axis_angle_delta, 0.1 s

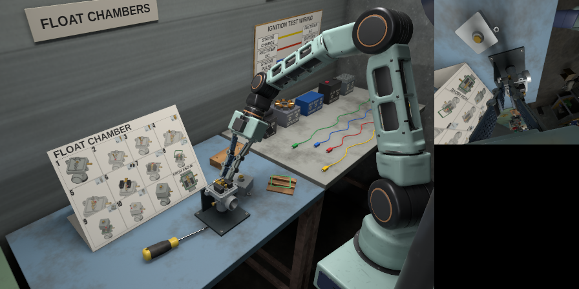R 460 153 131, -9 56 -82, -99 -14 0, 12. Base. Camera -198 622 719, 71 -47 -52, -56 -82 -3

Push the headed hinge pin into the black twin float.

position: 0.0 -0.3 0.1; rotation: -0.74 0.28 0.61 0.1; gripper: 1.9
